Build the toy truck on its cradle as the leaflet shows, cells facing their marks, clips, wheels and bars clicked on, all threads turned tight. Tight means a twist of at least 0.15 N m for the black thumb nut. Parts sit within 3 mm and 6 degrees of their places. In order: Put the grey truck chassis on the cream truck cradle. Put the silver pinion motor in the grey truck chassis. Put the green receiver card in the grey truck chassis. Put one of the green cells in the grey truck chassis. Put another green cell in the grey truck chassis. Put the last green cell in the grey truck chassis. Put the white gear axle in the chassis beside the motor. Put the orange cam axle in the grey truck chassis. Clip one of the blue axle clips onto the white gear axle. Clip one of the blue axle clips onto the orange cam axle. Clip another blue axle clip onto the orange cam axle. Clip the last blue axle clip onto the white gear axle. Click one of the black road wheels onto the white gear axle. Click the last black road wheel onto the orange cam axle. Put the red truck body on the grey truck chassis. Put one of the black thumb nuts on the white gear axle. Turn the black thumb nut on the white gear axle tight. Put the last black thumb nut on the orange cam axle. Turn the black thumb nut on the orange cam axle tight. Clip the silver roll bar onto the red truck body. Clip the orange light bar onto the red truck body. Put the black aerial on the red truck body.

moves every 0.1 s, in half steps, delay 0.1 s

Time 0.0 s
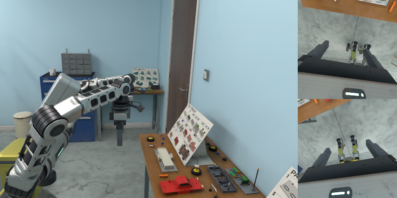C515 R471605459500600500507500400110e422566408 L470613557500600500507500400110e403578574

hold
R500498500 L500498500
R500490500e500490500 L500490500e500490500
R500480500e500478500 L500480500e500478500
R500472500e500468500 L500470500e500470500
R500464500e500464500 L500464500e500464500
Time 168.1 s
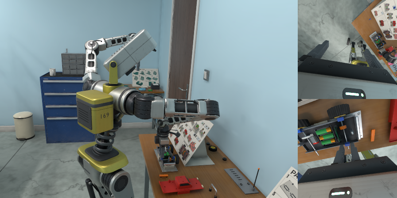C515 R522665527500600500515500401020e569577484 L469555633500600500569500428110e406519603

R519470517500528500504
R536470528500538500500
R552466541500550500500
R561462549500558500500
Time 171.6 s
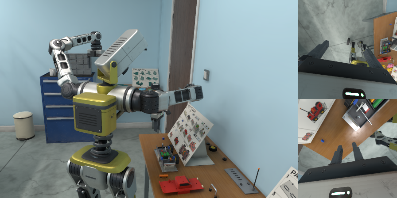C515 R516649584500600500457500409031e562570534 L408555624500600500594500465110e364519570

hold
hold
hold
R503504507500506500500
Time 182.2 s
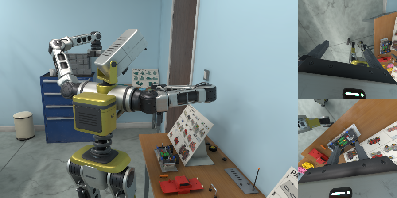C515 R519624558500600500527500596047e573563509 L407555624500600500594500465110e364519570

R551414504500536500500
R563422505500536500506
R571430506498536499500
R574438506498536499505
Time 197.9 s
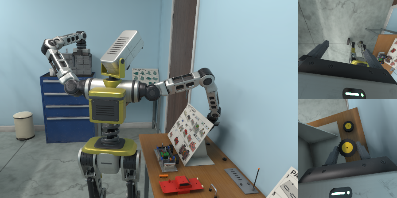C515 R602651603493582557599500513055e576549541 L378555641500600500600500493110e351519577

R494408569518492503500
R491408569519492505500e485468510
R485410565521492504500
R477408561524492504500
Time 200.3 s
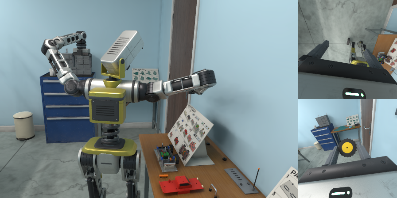C515 R566582635474513596596500527055e571547517 L378555641500600500600500493110e351519577

R487496500497494500500
R484496500496492498500e498492501
R480496501496490498500e500496503
R477496500494490499500e500496503
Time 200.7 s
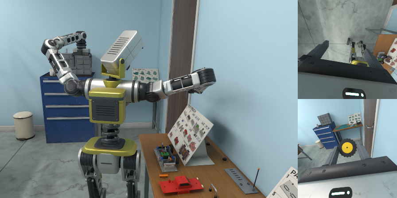C515 R564582635470515594595500530055e571545518 L378555641500600500600500493110e351519577

R476496499493488498500e500494503
R472496497492486496500e500496503
R468496498492486496500e500498503
R465496497492484496500e501498504
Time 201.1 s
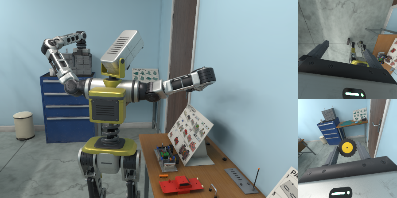C515 R558580635461521590592500539055e571544518 L378555641500600500600500493110e351519577

R463496496492482496500e502502503
R462496494492482496500e504504505
R460494491491480495500e504508505
R458496490489480493500e507514505
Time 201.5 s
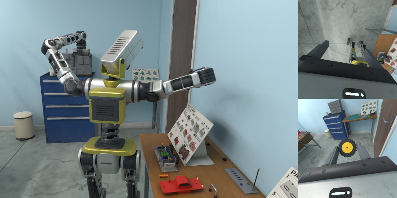C515 R550580634451527583586500551055e571545519 L378555641500600500600500493110e351519577

R458498490489480493500e511522507
R456498489489478493500e513528510
R454500488488476492500e517540512
R452500485488476489500e519550518
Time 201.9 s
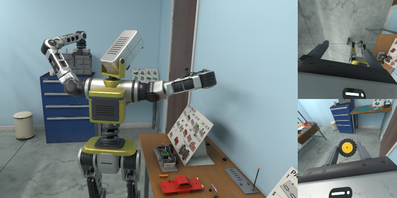C515 R542579632442535573578500562055e573549521 L378555641500600500600500493110e351519577

R452502482488474489500e520556525
R454504480488474489500e519560533
R458506482490476487500e515556539
R461506483490478487500e513546538
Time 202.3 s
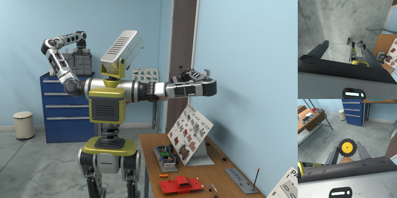C515 R530579628432548555563500578055e577561526 L378555641500600500600500493110e351519577

R462508481490478487500e508534542
R462508481490478485500e507524541
R464510480492480483500e504518540
R465512479492478483500e501514540
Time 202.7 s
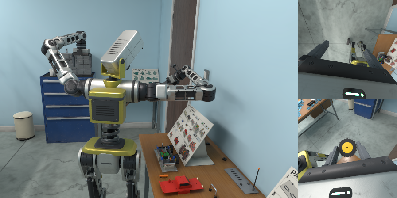C515 R521581624429559540549500587055e579569535 L378555641500600500600500493110e351519577

R466514476492478483500e501510543
R466516476492478481500e498498540 Le497500500
R467520475491478476500e497490538 Le498504501
R465524472490476472500e494484543
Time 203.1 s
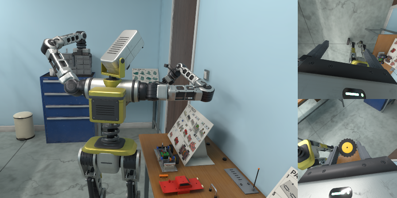C515 R514584619433569525535500594055e579571544 L378555641500600500600500493110e351519577

R469530471491478469500e492478542
R477532475492484468500e493476536
R488536479494490467500e492474532
R499538483493496465500e492476529
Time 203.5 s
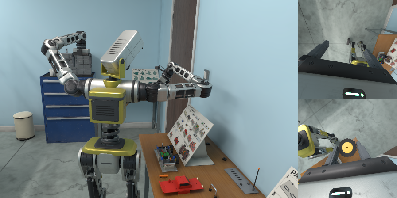C515 R508590613447584511520500598055e578567552 L378555641500600500600500493110e351520577

R513536490491504466500e491474525
R526530500492512468500e491472520
R539522510492520468500e491472517
R551510516491526469500e491472515
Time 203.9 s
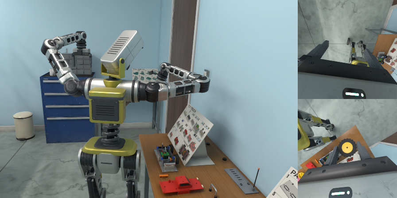C515 R510598611471596506523500597055e576561558 L378555641500600500600500493110e351519577

R559498522492530473500e492474512
R557488524491530479500e492476512
R548482518492526483500e492478509
R537480514496520488500e492482506
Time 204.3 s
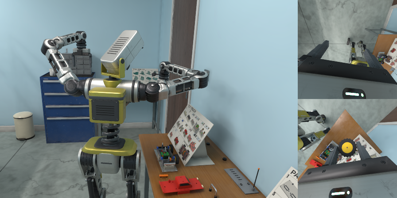C515 R521599615490599504541500591055e574555561 L378555641500600500600500493110e351519577

R527482512497514492500e494486505
R519486508496510495500
R512490506498508497500
hold
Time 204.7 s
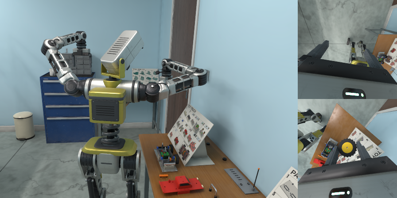C515 R529594618499600500554500584055e573552562 L378555641500600500600500493110e351520577

hold
R500500500
B499500497
B498500489
B497500478
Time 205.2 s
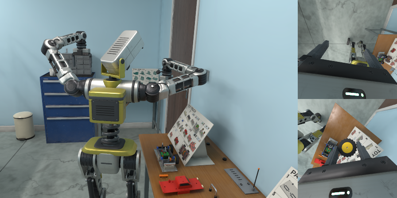C515 R530594618500600500556500583055e573552561 L378555641500600500600500493110e351520577

R503500497 B495500467
L503500500 B494500458
B493500450
B492501443
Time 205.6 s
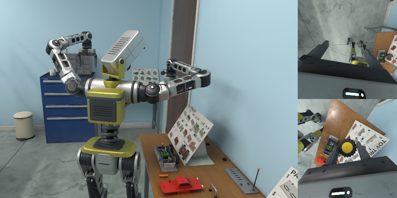C515 R538594608500600500564500577055e575552547 L389555645500600500599500483110e356520584

L501500501 B490501436
B490501430
R501500498 B489501426
R501500498 B489501424
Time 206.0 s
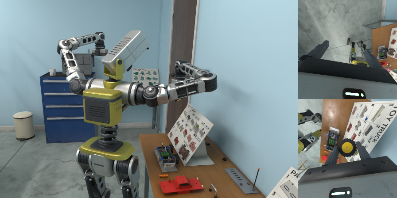C515 R550594585500600500577500563055e575552518 L412555651500600500593500464110e367520597

B489500423
B489500423
B489501424
B489501427
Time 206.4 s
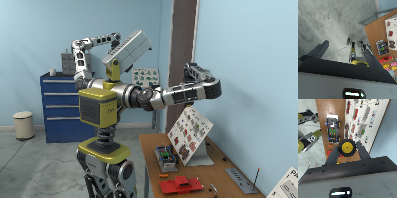C515 R560594554500600500590500543055e568552483 L441555651500600500582500443110e385520610

B490501431
B491501437
B492500444
R500500502 B493500452
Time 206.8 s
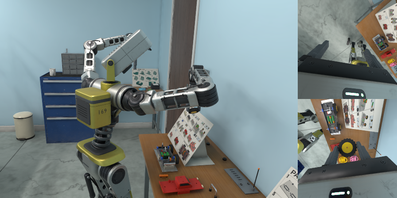C515 R561594525500600501597500523055e554552454 L466555646500600500568500427110e402520617

B494500460
R500500502 L498500502 B496500469
B497500479
R500500502498500500500 B499500490
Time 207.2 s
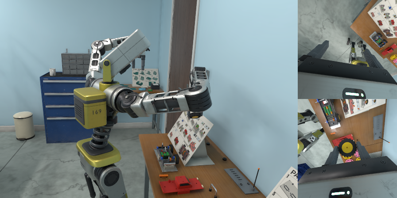C515 R559594508500600501599500510055e543552439 L480555640500600500558500419110e413520620

R500500502 L498500500
hold
hold
hold
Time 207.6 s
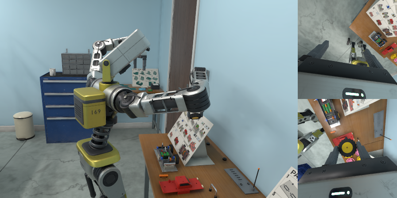C515 R559594506500600500600500508055e542552438 L482555639500600500557500418110e415520620

R498508508496494500500
R496518520492486500500
R492532538486474498500
R490546554480462494500
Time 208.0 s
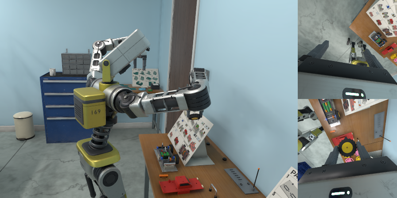C515 R558595508500600498599500512055e543551440 L482555639500600500557500418110e415520620

R486558568476452492500
R484564576474448490500
R480566576476446486500
R472566572476446482500
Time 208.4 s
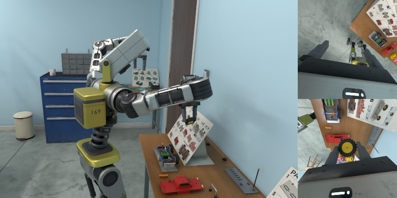C515 R555608523510597480589501546055e550547462 L482555639500600500557500418110e415520620

R462564568478446480500e500496624
R452562564482446478500
R442560556484448478500
R432556548486450478500
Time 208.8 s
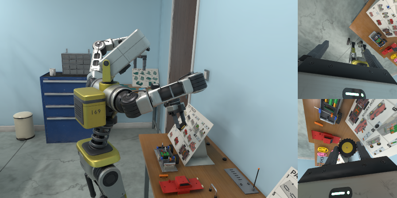C515 R547623538535590473562500578055e551547490 L482555639500600500557500418110e415520620

R424552542490454478500
R418548536492458480500
R414548528494460480500
R414552526496462480500
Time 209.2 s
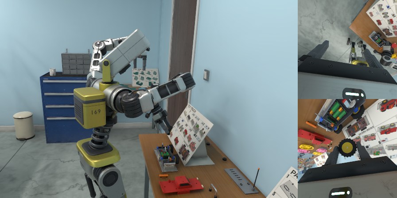C515 R530634547558579481530500595055e542552515 L482555639500600500557500418110e415520620

R420560524496464480500
R428570524498466482500e436586574
R442582520500468484500e454618546 Le502502498
R456588516500472486500e464628522
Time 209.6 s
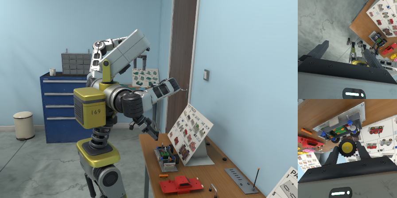C515 R514646552571570496506500600055e527566536 L482555639500600500557500418110e415520620

R472588510502480490500e474614502
R484580504502486492500e484598488
R496560502500490496500e496570482
R500536500e502544482
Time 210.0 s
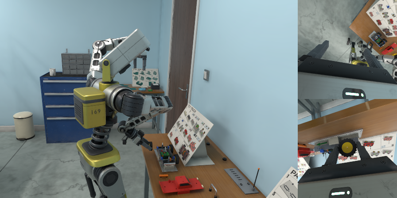C515 R505667555578562511486500599055e521592537 L481555639500600500557500418110e415519620

R502516500500498500500e504522488
hold
hold
hold
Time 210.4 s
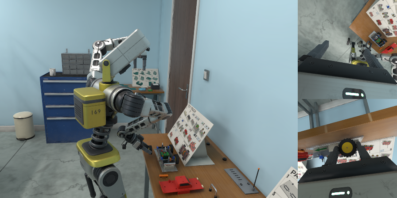C515 R505672555578562513484500599055e521598535 L482555639500600500557500418110e415519620

hold
R504500500
R510500502e510506490
R512498502e514510486
R510498502e512508488
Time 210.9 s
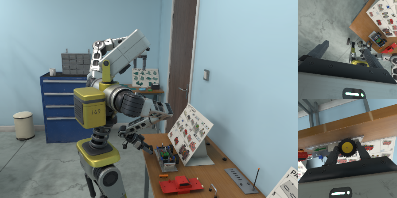C515 R507672556578562512484500599055e522598534 L482555639500600500557500418110e415519620

Re506506492
hold
hold
hold
hold
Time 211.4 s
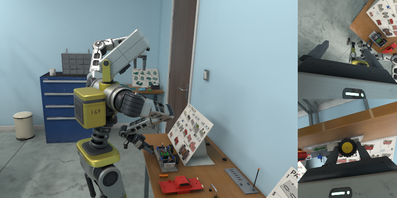C515 R508672556578562513484500599055e524599532 L482555639500600500557500418110e415519620

R502500502
R504500502
R506500502
R506500502
R508500502
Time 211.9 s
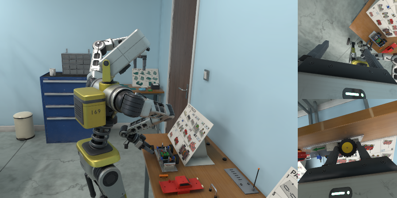C515 R509672556578562513484500599055e524599532 L482555639500600500557500418110e415519620

R508500502
R508500502
R510500502
R510500500
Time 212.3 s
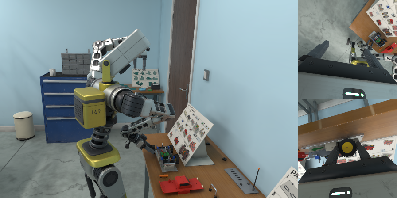C515 R510672557578562513484500599055e525598532 L482555639500600500557500418110e415519620

R508500500
R506500502
R508500502
R508500502
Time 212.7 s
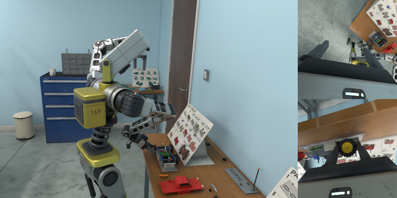C515 R512672557578562513484500599055e526598531 L482555639500600500557500418110e415519620

R508500500
R510500502
R510500502
R514500502
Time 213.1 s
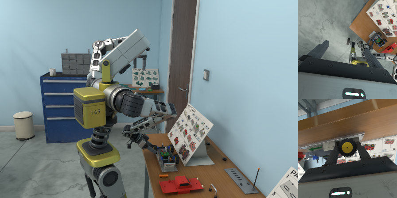C515 R513672557577562513484500599055e527597531 L481555639500600500557500418110e415519620

R518502502
R518502502
R518502502
R522502504
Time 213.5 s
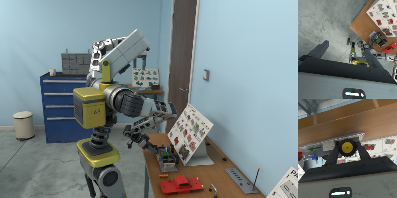C515 R514672557577562513483500599055e528597530 L481555639500600500557500418110e415519620

R526502504
R528504504
R530504506
R532504506
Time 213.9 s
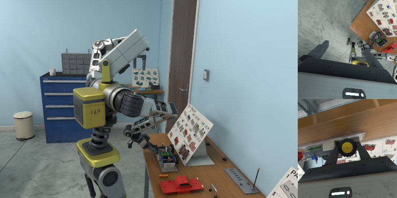C515 R514672557577563513484500599055e528596530 L481555639500600500557500418110e415519620

hold
hold
R522502504
R514502502
R508500500
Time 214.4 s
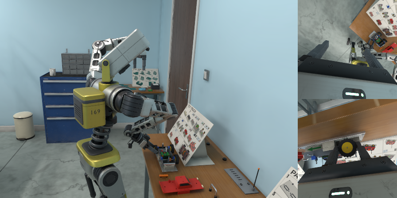C515 R514672557577563512484500599055e528596530 L481555639500600500557500418110e415519620

R500502500
R496502498
R494502498
R494502498
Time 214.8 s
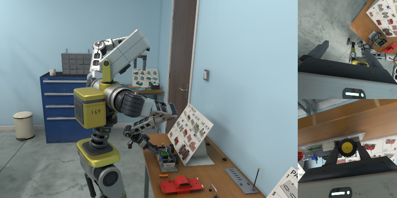C515 R514672557578562513484500599055e528597530 L482555639500600500557500418110e415519620

hold
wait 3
R496500498
R494500498
R494500498
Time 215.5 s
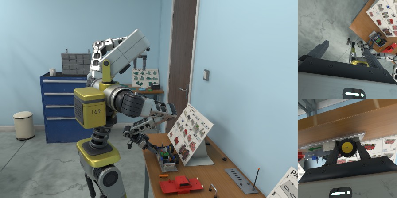C515 R514672557578561513484500599055e527598530 L482555639500600500557500418110e415519620

R494500498
hold
hold
hold
hold
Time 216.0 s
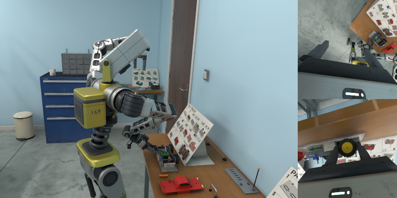C515 R513672557578562513483500599055e527598530 L482555639500600500557500418110e415519620

hold
R496500500500502500512
hold
hold
R502500500
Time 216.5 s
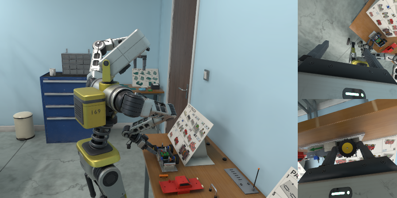C515 R512672557578562512484500599067e526598531 L482555639500600500557500418110e415519620

R502492500
R502476500
R500454500
R500432500500504502500
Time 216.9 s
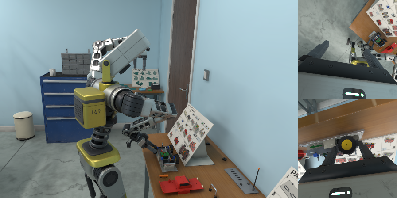C515 R513668557578562512484500599067e527597530 L482555639500600500557500418110e415519620

R504422494500508504500e524452496
R512426484498516508500
R524428472498526514500e542444472
R536426454500538520500e552420458
